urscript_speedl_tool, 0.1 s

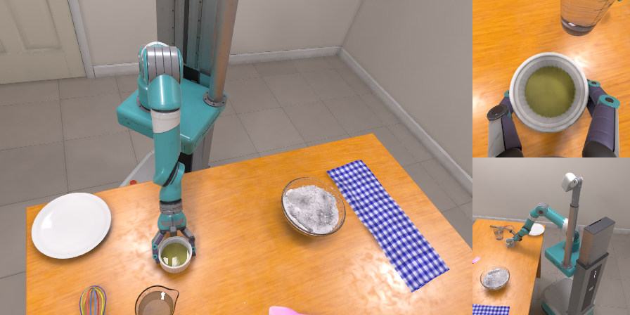R -33 836 336, 15 77 -62, -97 0 -23, 79, tips 0 -50 124, 10 43 123, -10 44 123. Camera 1620, 12 76 64, 99 -16 0

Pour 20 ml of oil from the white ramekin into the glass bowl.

speedl(in_tool([0.059, -0.063, -0.079, 0.08, -0.01, -0.10]), a=5)
rq_move(99)
set_thumb([0.000, 0.000, 0.000])
set_index([0.000, 0.000, 0.000])
set_middle([0.000, 0.000, 0.000])
